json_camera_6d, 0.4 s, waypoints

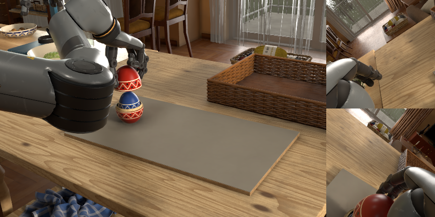R -91 -79 1068, 6 90 43, 65 -36 67, 59, tips 17 9 124, 27 85 125, 6 85 124, -13 42 57. L -311 -262 1094, 5 91 41, -45 39 -81, 96, tips 17 13 122, 29 -106 123, 6 -107 125, -18 -107 121. Base. Camera 490, -5 -91 -41
{"right": {"position": [-0.091, -0.079, 1.068], "rotation": [-0.756, -0.239, 0.609, 0.652, -0.358, 0.669], "gripper": 0.059, "thumb": [0.017, 0.009, 0.124], "index": [0.027, 0.085, 0.125], "middle": [0.006, 0.085, 0.124], "ring": [-0.013, 0.042, 0.057]}, "left": {"position": [-0.311, -0.262, 1.094], "rotation": [0.892, 0.142, -0.429, -0.449, 0.386, -0.806], "gripper": 0.096, "thumb": [0.017, 0.013, 0.122], "index": [0.029, -0.106, 0.123], "middle": [0.006, -0.107, 0.125], "ring": [-0.018, -0.107, 0.121]}, "base": [0.000, 0.000, 0.000]}

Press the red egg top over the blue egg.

{"right": {"position": [-0.089, -0.066, 1.073], "rotation": [-0.757, -0.249, 0.605, 0.652, -0.361, 0.667], "gripper": 0.045, "thumb": [0.018, 0.027, 0.122], "index": [0.026, 0.076, 0.125], "middle": [0.006, 0.076, 0.123], "ring": [-0.013, 0.041, 0.057]}, "left": {"position": [-0.311, -0.262, 1.094], "rotation": [0.892, 0.142, -0.429, -0.449, 0.386, -0.806], "gripper": 0.096, "thumb": [0.017, 0.013, 0.122], "index": [0.029, -0.106, 0.123], "middle": [0.006, -0.107, 0.125], "ring": [-0.018, -0.107, 0.121]}, "base": [0.000, 0.000, 0.000]}
